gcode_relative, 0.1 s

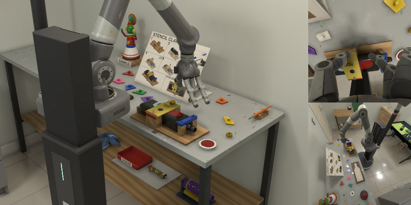R 454 -156 131, 0 0 -100, -35 -94 0, 52, tips 0 -39 176, 30 122 159, 0 36 178, -30 120 161. Base. Camera -968 -1132 950, 69 57 -45, 63 -78 -1

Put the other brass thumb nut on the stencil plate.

G91 G1 X8.0 Y-22.5 Z-2.9 A0.2 B0.2 C1.3 S51.8
